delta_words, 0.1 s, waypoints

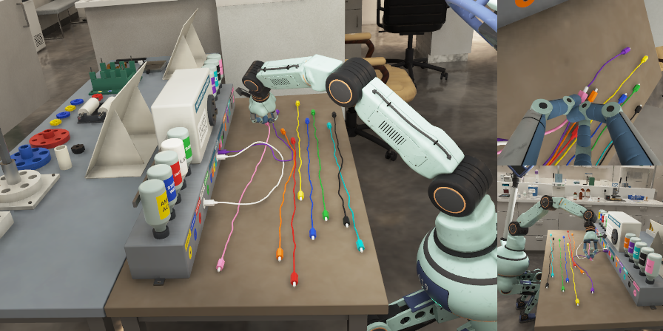R -1 685 1620, 6 82 57, 90 -28 32, 5, tips 0 -7 145, -10 -5 127, -6 12 149. Base. Camera 767, -4 47 88, 100 9 0

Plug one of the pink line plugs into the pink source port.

R down 1 tipaway 0 close 5t500512493i500500500m510485492 B500500501
